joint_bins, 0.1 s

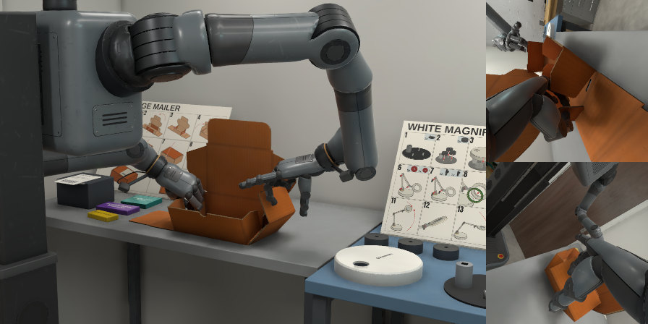R joints 84 65 -130 82 2 65 23, 495 -188 104, 8 39 -92, -56 78 28, 94, tips 17 -6 124, 34 145 93, 6 64 126, -13 40 67. L joints 2 34 -31 114 40 -45 -66, 528 107 35, 63 1 -78, -4 100 -2, 0, tips 17 -38 107, 24 -52 109, 6 -45 63, -14 -43 57. Torso joints 750. Base. Camera -766 -1060 494, 77 60 -19, 62 -79 1

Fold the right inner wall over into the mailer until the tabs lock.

116 130 141 131 130 124 118 247 128 128 128 128 128 128 128 128 128 128 128 128 128 128 128 127 128 129 127 0 128 128 128 128 128 128 128 128 128 128 128 128 130 128 128 128
